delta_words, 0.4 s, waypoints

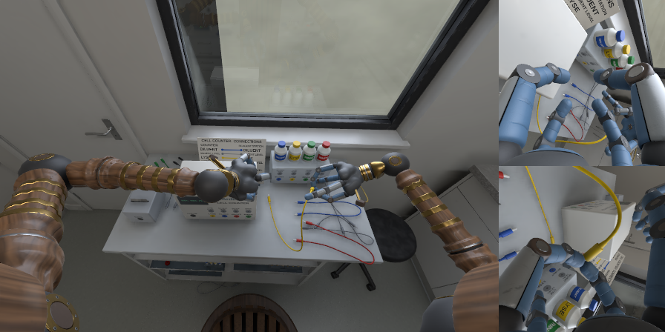R 250 666 438, -84 54 2, -37 -59 72, 0, tips 0 -8 163, 116 0 177, 0 10 163, -123 0 175. L 14 599 446, 38 69 61, -10 -63 77, 56, tips 0 38 179, 38 0 179, 0 -38 179, -38 0 179. Base. Head 0 50. Camera 1742, 0 77 64, 100 0 0

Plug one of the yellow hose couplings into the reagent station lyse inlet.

R left 16 down 49 away 10 tipaway 14 ccw 6 tipleft 16t500518483i501500500m500472473r493500496 L right 104 down 42 near 49 tipaway 7 ccw 6 tipright 15 open 1t500500501i500500500m500500500r500500500 B500500500
